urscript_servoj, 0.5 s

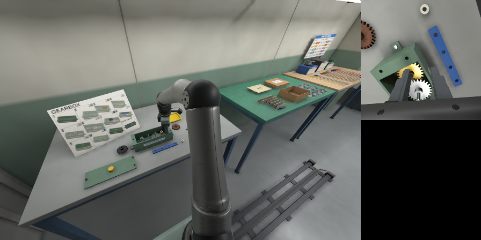R joints 21 31 19 93 -11 58 -67, 579 -74 103, 0 0 -100, -92 39 0, 32. Torso joints 487. Base. Camera 10 111 651, 70 -35 -62, -45 -90 0
servoj([0.3750, 0.5343, 0.3270, 1.6277, -0.1924, 1.0076, -1.1616])
rq_move(180)
set_torso([0.487])
set_base([0.000, 0.000, 0.0000])

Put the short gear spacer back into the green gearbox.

servoj([0.5491, 0.4898, 0.3015, 1.7722, -0.1762, 0.9047, -1.3456])
set_base([0.000, 0.000, 0.0001])
